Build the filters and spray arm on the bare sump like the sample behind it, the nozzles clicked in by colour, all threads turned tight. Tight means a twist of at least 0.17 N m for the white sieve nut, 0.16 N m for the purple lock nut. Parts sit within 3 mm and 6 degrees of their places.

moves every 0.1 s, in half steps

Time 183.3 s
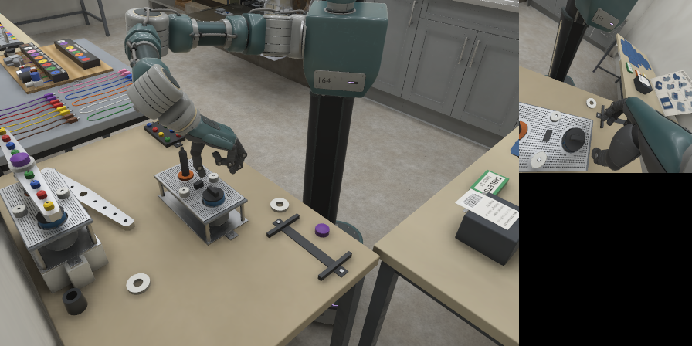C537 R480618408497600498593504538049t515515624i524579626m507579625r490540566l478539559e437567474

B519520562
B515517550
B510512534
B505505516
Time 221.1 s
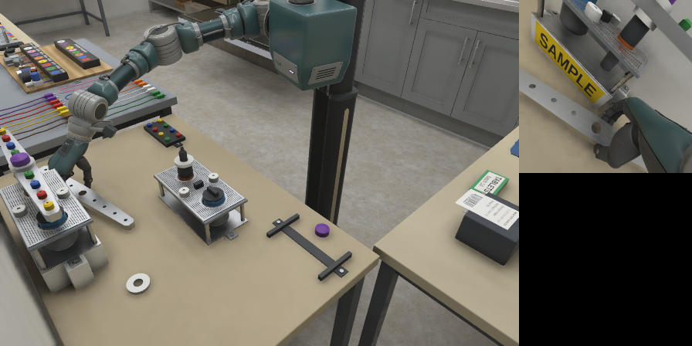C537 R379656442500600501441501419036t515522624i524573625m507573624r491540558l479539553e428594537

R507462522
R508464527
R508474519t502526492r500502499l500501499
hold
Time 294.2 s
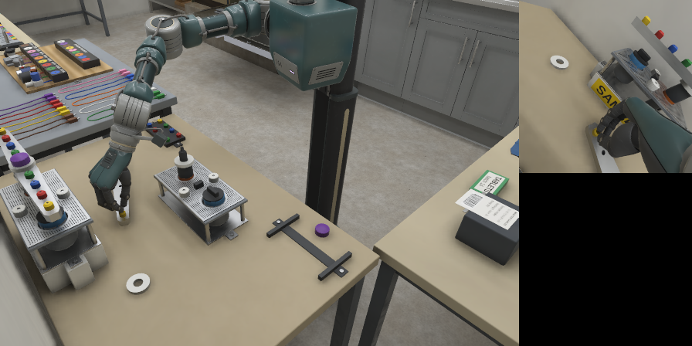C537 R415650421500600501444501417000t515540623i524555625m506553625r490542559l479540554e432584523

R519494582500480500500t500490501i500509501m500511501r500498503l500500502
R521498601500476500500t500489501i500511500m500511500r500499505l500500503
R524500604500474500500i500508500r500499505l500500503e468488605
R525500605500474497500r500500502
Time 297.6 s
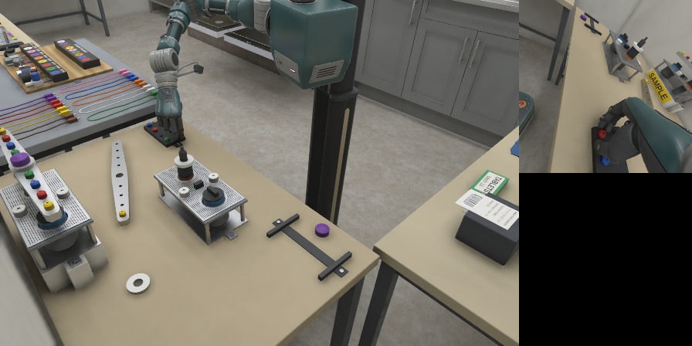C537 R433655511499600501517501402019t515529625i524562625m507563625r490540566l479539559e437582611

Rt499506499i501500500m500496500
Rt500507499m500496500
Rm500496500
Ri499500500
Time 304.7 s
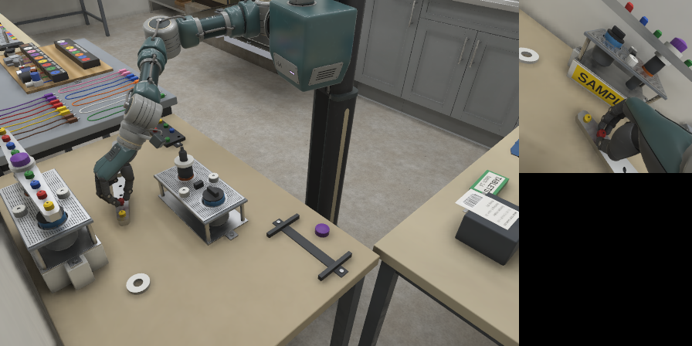C537 R412653429498600495423495436010t515534624i523560625m506558625r490542560l479540554e430587529

R503500498505500506500
hold
R503500500
hold
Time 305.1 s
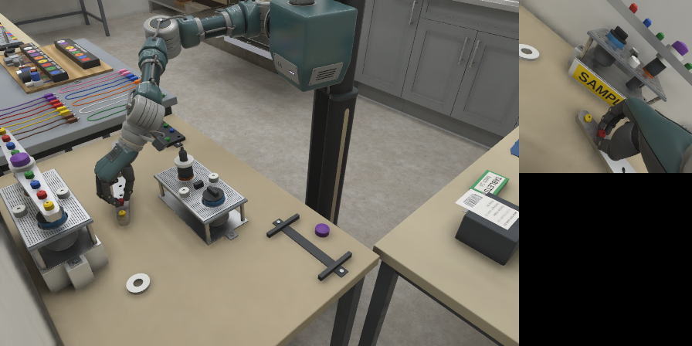C537 R412653429496600497424495436010t515534624i523559625m506558625r490542560l479540555e430586528

hold
Rt500501500i500499500
Rt499500500i500499500m500499500
Rt500499500i500501500m500501500
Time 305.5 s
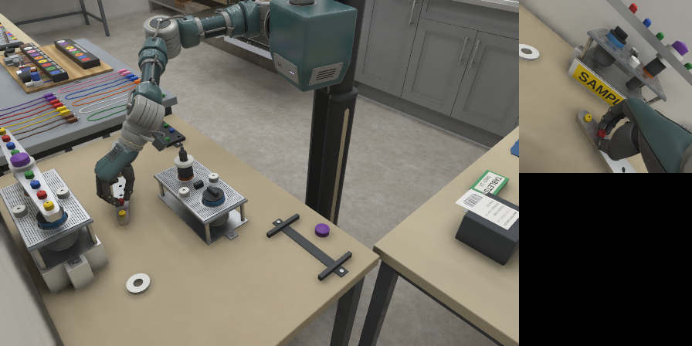C537 R412653429496600497424495436010t515533625i523560625m506558625r490542560l479540555e430586528

Rt500498500i500502500m500502500
Rt500497500i500503500m500503500
Ri500503500m500503500
Rm500504500r500500502l500500502
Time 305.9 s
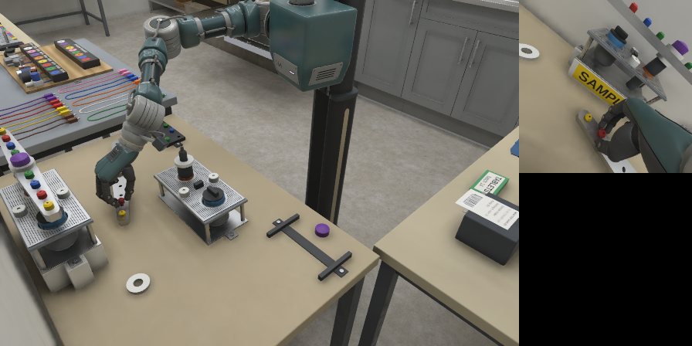C537 R412653429496600497424495436016t515531625i523562625m506560625r490542560l479540555e430587528

Ri500501500r500498503l500499502
Rr500498503l500499504
Rr500499503
R502496499
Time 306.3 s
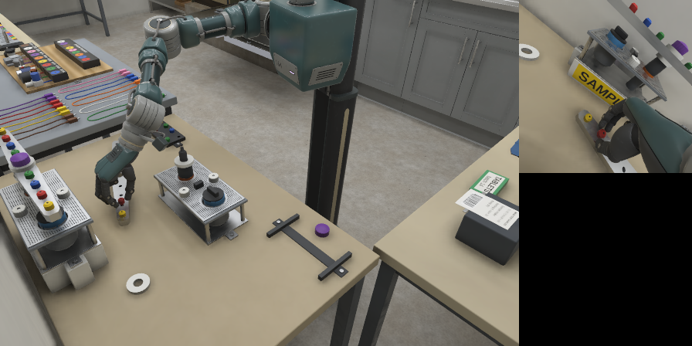C537 R412653429496600497424495436018t515530625i523563625m506563625r490540564l478539559e430586528

R502492499r500500502
R502490499503500498500l501500501
R500492497507500492500r500500501
R499494496507500492500
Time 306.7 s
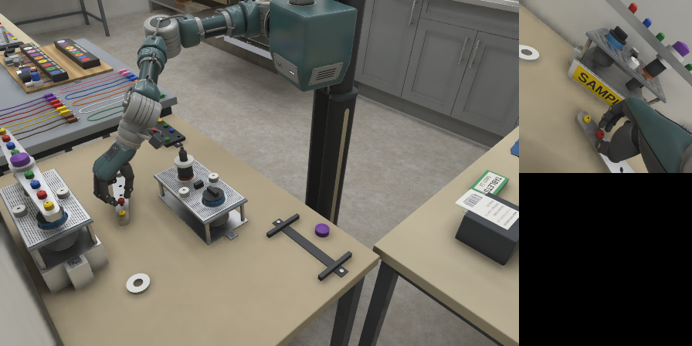C537 R412651428498600499423498436018t515530625i523563625m506563625r490540566l479539559e431586527

hold
hold
hold
R502498499t500506500i500497501m500496501
hold
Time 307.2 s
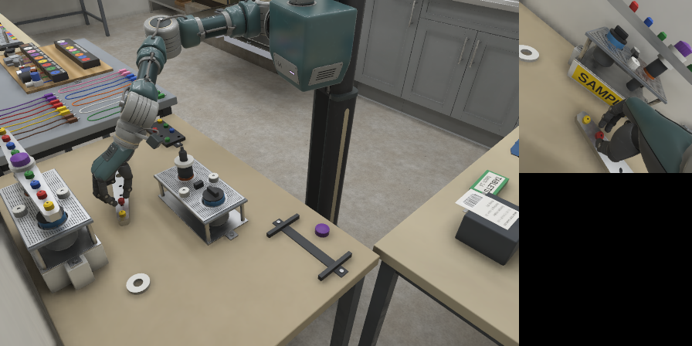C537 R412651428500600500423500436015t515532625i523562626m506562625r490540566l479539560e431586526

R503498498t500506500i500496500m500495500
Rt500499500i500493500m500494500
Rm500494500
Ri500494500m500495500
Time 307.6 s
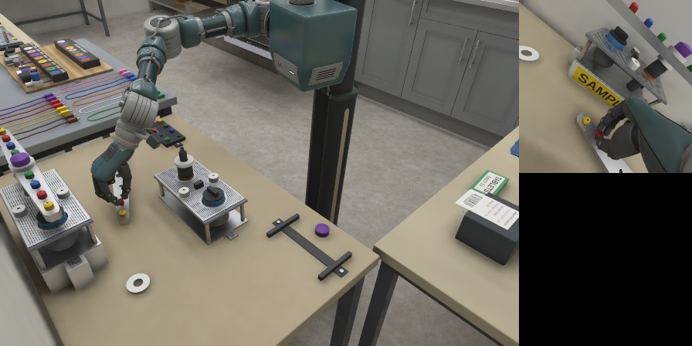C537 R412651428500600500423500436007t515533625i524556626m507555626r490540566l479539560e431586526

Rt501505499i500499499m500499499
Rt501509498i500499498m500499498r500500497l500500498
hold
Ri499497499m499497499r500500497l501500497
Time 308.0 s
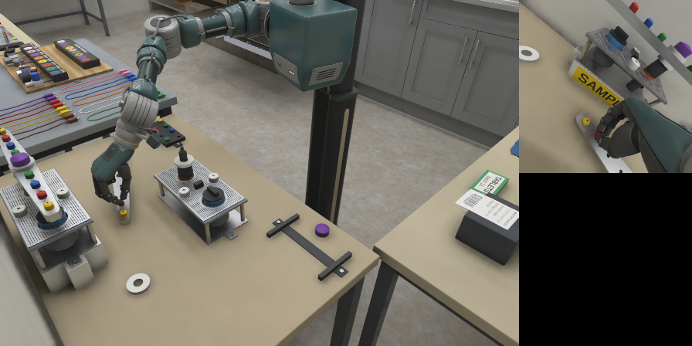C537 R412651428500600500423500436001t516539624i524555625m507555624r490540563l479539558e431586526

Ri500499500m500498499r500500497l501500497
Rt500502500i499498500
Rr500501498l500501499
Ri500499500l500501499
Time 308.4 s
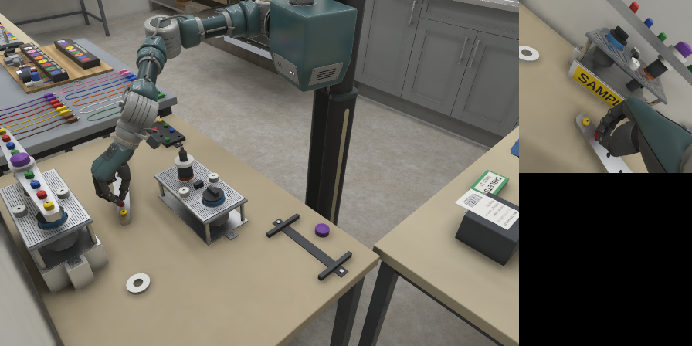C537 R412651428500600500423500436000t516541623i523554625m507553624r490540561l479539555e431586526

R504498499
Ri500499500
hold
Rt500501500
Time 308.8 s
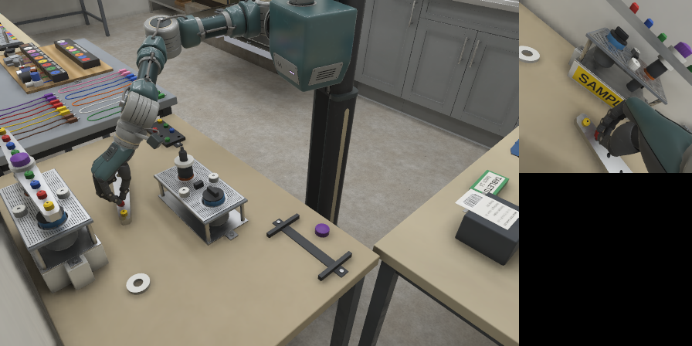C537 R412651428500600500423500436000t516541623i523553625m507553624r490541560l479540555e431586526

hold
hold
R503498500t500498500i500502500m500502501r500500501l500500501
R503494500t499492500i501507500m500507501r500499503l500499503
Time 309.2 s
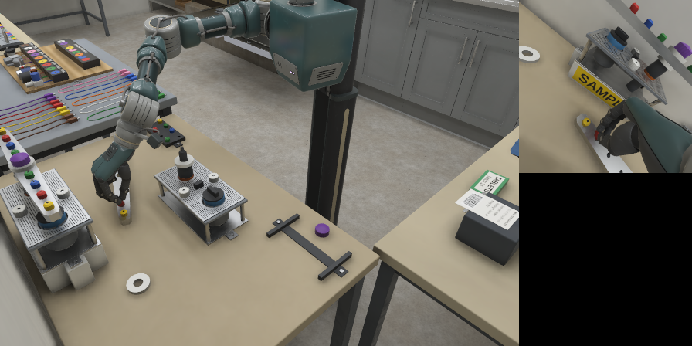C537 R412651428500600500423500436000t516541624i523554625m507554624r490541561l479540555e431586526

Rt499489500i501510500m500510501r500498504l500499504
Rt500490501l500499504
R502498499t500494501r500500502l500500502
R503498500
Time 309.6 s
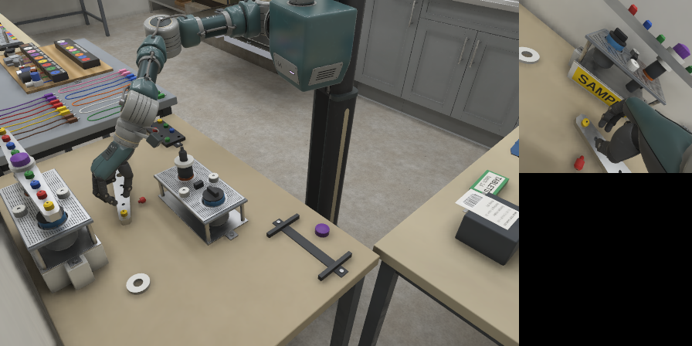C537 R412650428500600500423500436018t515530624i524563625m507563625r490539565l478539559e431585526

R504502502r500501501
R505506506r500501501
hold
R504502502
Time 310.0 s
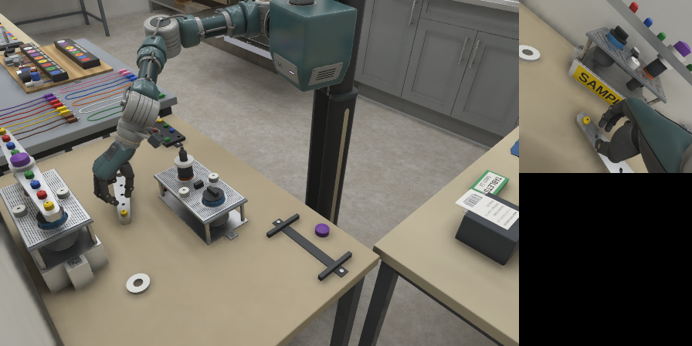C537 R412651429500600500423500436019t515529625i524564625m507564625r490540566l478539559e431586527

hold
hold
hold
hold
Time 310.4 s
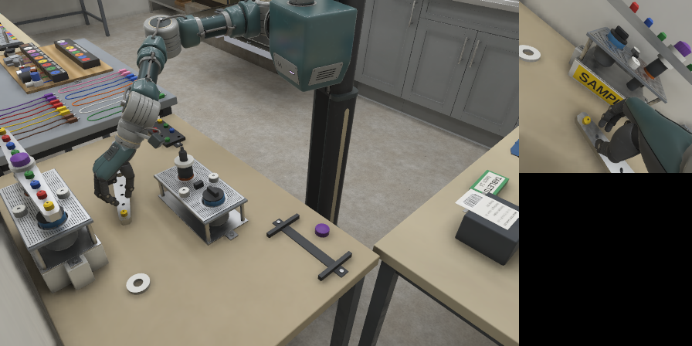C537 R412651428500600500423500436019t515529625i524564625m507564625r490540566l478539559e431586527

R502476499t500499500i500502500m500502500e500484497
R502452499e499468498
R502440499
R503442500
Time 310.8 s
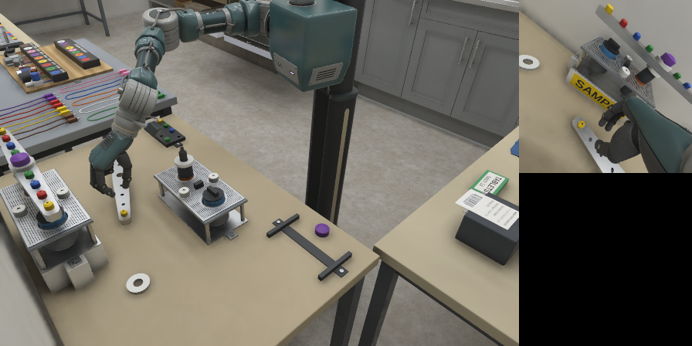C537 R412642428500600500423500436022t515528625i524565625m507565625r490540566l478539559e430581527

R503442500
R503446500
R500464500
hold
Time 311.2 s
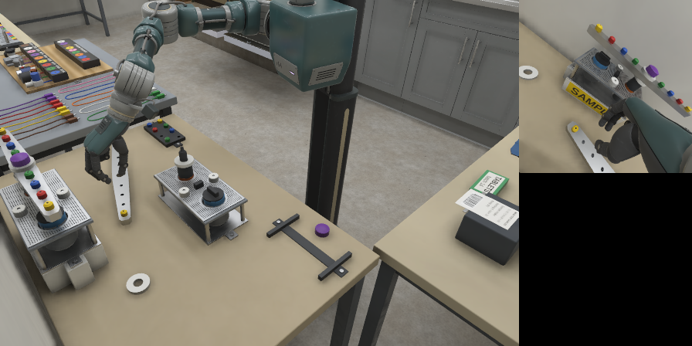C537 R412633428500600500423500436022t515528625i524566625m507565625r490540566l478539559e430576528

hold
R503500500
R503496500
R503480500500504500500
R503460500500510500500
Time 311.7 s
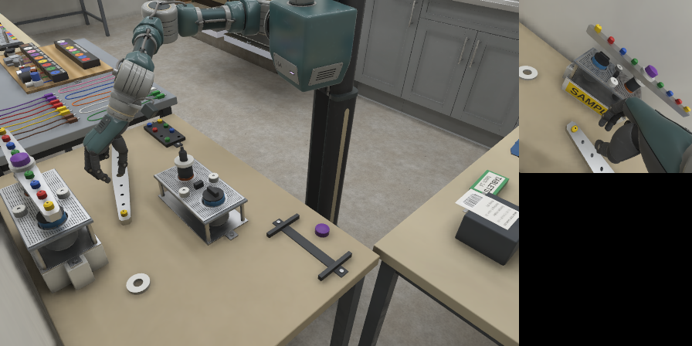C537 R412632429500600500423500436022t515528625i524566625m507565625r490540566l478539559e430575528

R502436503500520500500e508462491
R502420512500530500500e510452487
R500414523501534502500e510446497
R499422537501536502500
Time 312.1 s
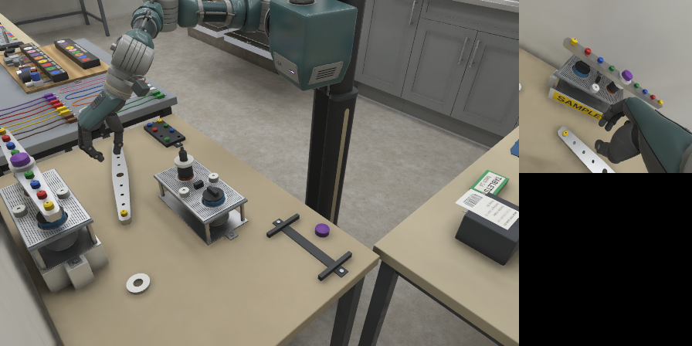C537 R412617431500600500412500452022t515528625i524566625m507565625r490540566l478539559e432566527

R495440558500536500500
R493462575502536499500
R492482586502536499500
R492494583502534499500
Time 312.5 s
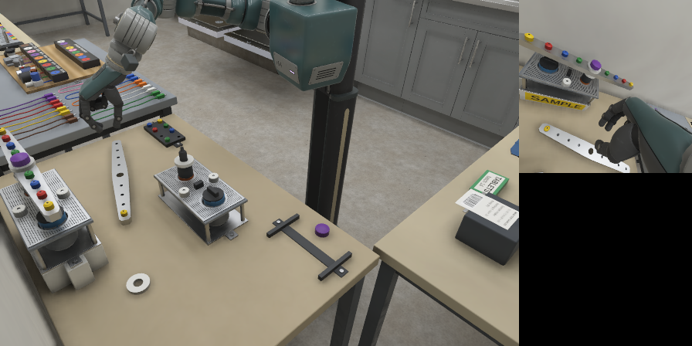C537 R410608445500600500403500476022t515528625i524566625m507565625r490540566l478539559e430560535

R495506565500526500500e488494540
R498512542503516500500
R501508520503508500500
hold
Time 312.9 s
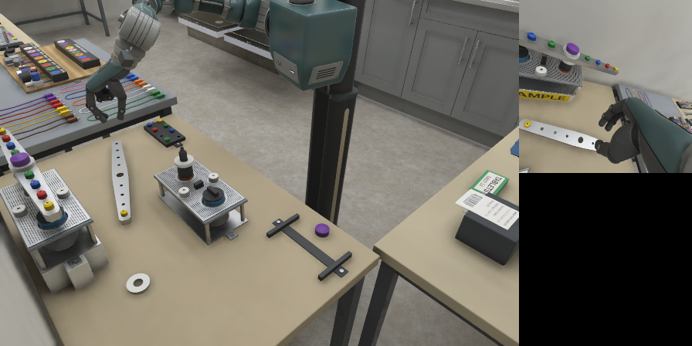C537 R409609455500600500401500490022t515528625i524566625m507565625r490540566l478539559e428559541

R503500500
hold
hold
Rt500496501i499506502m499496498
Rt499484502i497519503m498485486
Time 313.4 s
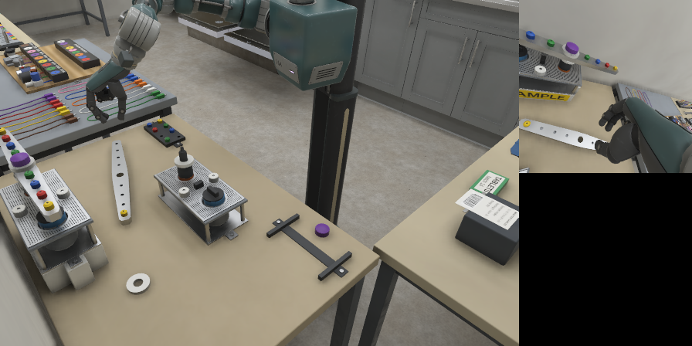C537 R409609455501600501401501490024t515527625i524569626m506563624r490540566l478539559e428559542

Rt500470501i495531501m499477467
Rt501465498i493532497m500482460
Rt501474496i494522495m501493468
Rm501499484
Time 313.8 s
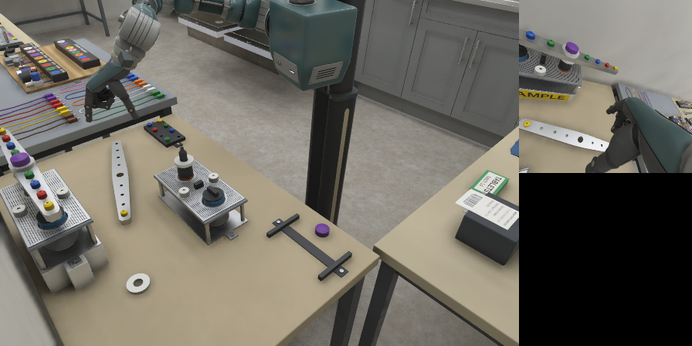C537 R409609455501600501401501490067t515491624i516604624m506543581r490540566l478539559e428559542

Ri498504499m501499494
Rm500501495
Rt500499500
hold
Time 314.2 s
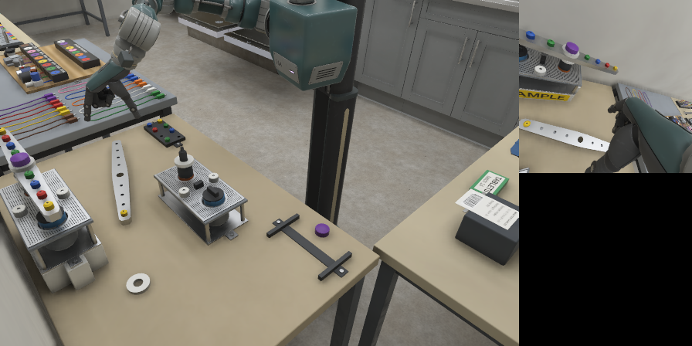C537 R409609455501600501401501490072t515488623i515606623m506543575r490540566l478539559e428559542

hold
R523500494500494500500t500508502i500491502
R548500487500486500500t500512502i500486502
R575500479500476500500i500483501
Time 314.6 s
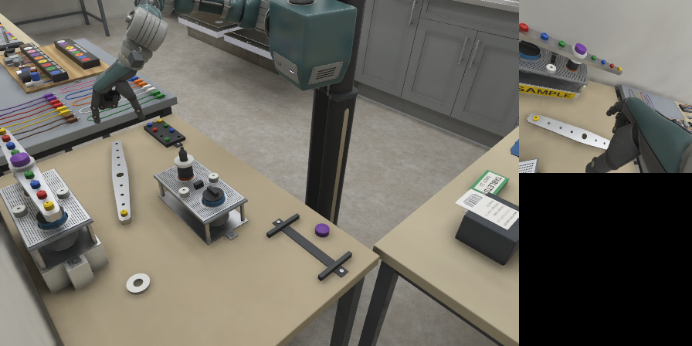C537 R415609454501600501401501483058t515496625i515595626m506544574r490540566l478539559e428559541

R593504475500470500500t500511500i500488500
R594528474500466500500t500509499i500489500e503506485
R582556478500466500500t500509499i500487500
R560582485500466500500t500510500i500488500
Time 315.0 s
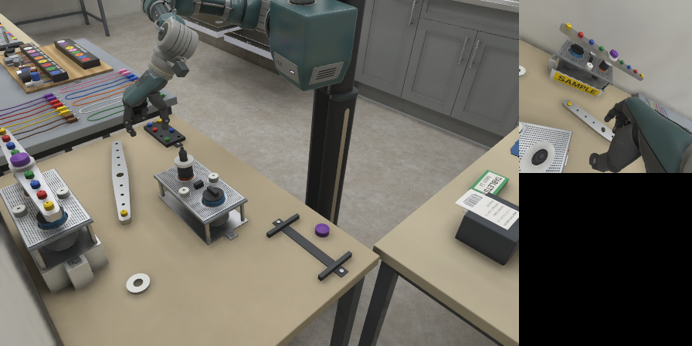C537 R433617449500600501408500460039t515508624i515579625m506544574r490540566l478539559e429560538

R541598490499464498500t500512500i500488500
R525606496499464498500t500511500i500495500e488556507
R514600499500468500500t500509500i500495500
R507582499500476500500t500498500i500498500
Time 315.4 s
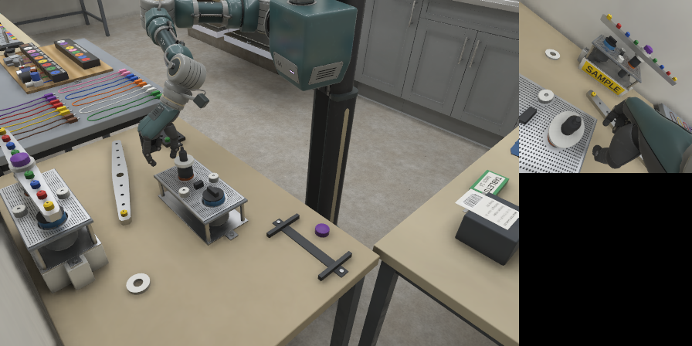C537 R437638448500600501420501440022t515520624i515571625m506544574r490540566l478539559e427571539

R504560499500484500500t500505499i500490498m500500499r500500499l501500499
R503532500500492500500t500501500i500499500m501500500r500500501l501500500
R504510499t500505500r500500501
Ri500500501
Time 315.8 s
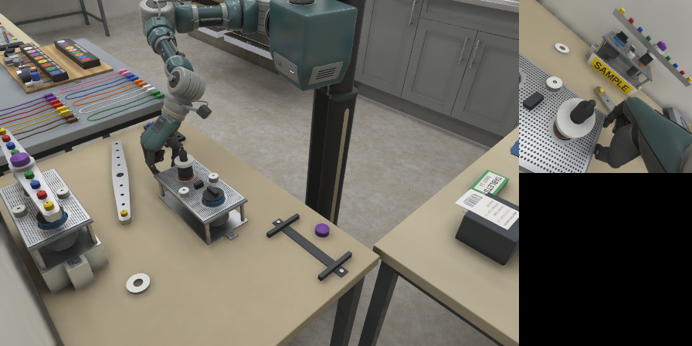C537 R437644448500600501424501435019t515522624i516569625m507543574r490540566l479539559e426576540

Rt501511498i501490498m500500498r500500498l500500499
R500500500499500498500t501511498i501489497m499500497r500500497l500500497
R495498507488500492500t501508498i500494498l501500497
R490498516478500482500t501501500i500501500m500500497r500500497
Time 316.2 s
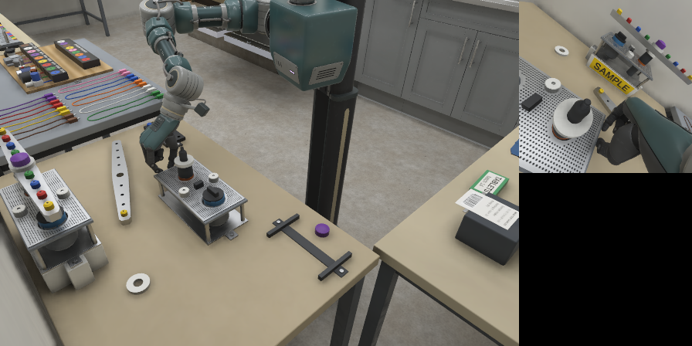C537 R436644449504600496424500435005t515532622i516559623m506543571r490540564l479539557e425577542

R485498522473500478500t500497501i499505501m500500497r500500497l500500498e484526579
R483500524473500476500t500493502i499509502m500500502r500500502l500500502e490528577
R485500520473500476500m500500502r500500502l500500502e495528573
R485502520474502477500m500501503l500500502
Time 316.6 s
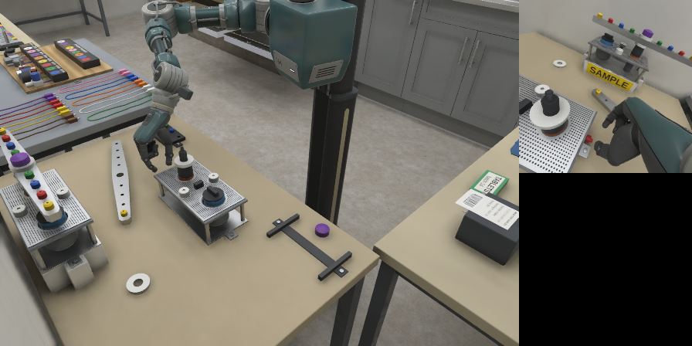C537 R433644453521595477424501435015t515525624i515568625m506543572r490540564l479539558e423583558

R488510517474500480500m500500502r500500502l500500502
R493518513475500482500m500500502
R494520512478500482500
R493520511478500482500
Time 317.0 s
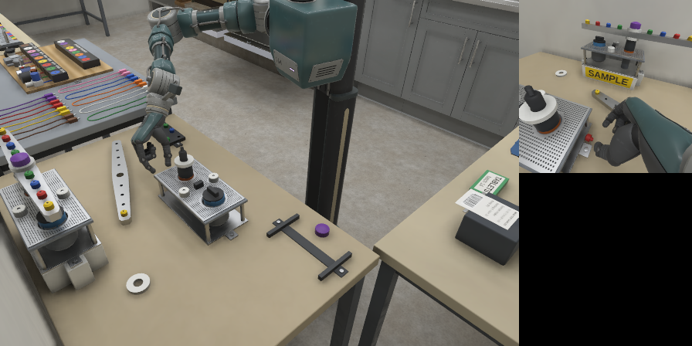C537 R431647455534586462424501435017t515524624i515569625m506544574r490540566l479539559e424591570

R493520511478500482500
R495520509479502483500
R498514507486502488500
hold
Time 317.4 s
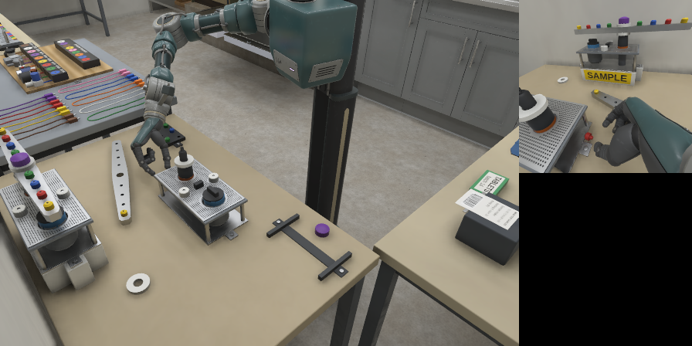C537 R430650457542577451424500435017t515524624i515569625m506544574r490540566l479539559e426597577

hold
hold
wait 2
R503498498
hold
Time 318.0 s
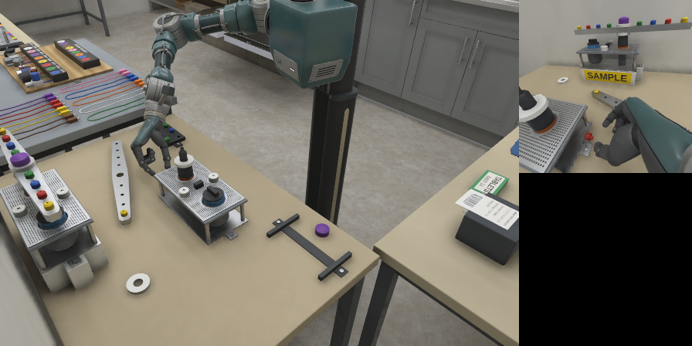C537 R430650457542577451424500435017t515524624i515569625m506544574r490540566l479539559e426597577

R503500498
hold
hold
R507504492505502496500t500503500i500498500
R512510486509504493500t500504499i500497499
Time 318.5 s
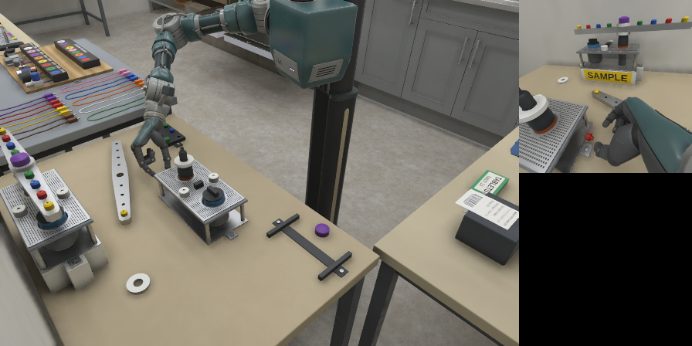C537 R431650456542577452423502436016t515525624i515569625m506544574r490540566l479539559e425597576

R512514483513504490500t501512497i502489497m500500498r500500498l500500498
R512516483514504492500t500501500i500499500m500500501r499500500l500500501
R512514483512504493500t501508498i501492498m500500499r500500499l500500499
R512514483511504491500t499496502i498504502m500500501r500500501l500500501
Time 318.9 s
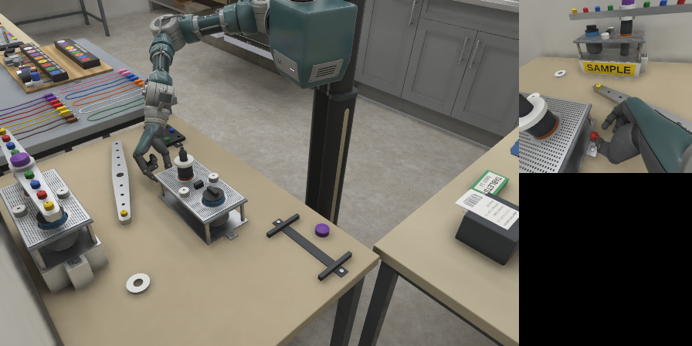C537 R433654452546578457422512439007t516531623i516563624m506543574r490540565l479539559e425597570

R513516482t500503500i500497500
R516520482t501512497i502489497m500500498r500501498l500501498
R514518486t500497501i500502501m500500501r500500501l500500501
R508512491t499494501r500500501
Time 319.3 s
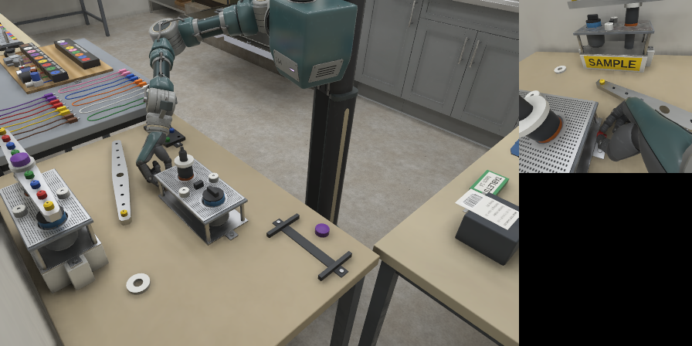C537 R435657449547578459422516440000t516537623i517557623m507543572r490541565l478539558e425599565

R506510495t499490502i498510502l500500501
R505508496i499504501
Rt500498500
Ri499505501l501500500
